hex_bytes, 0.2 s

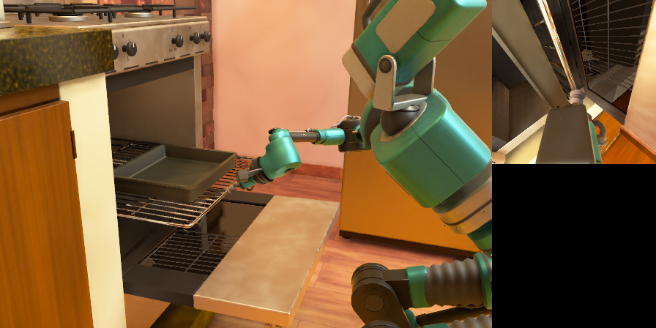R -44 471 1166, -77 58 28, 53 82 -22, 40. Camera 1006, 0 32 95, 100 -1 0

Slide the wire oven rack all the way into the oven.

7F86EE984800800800000
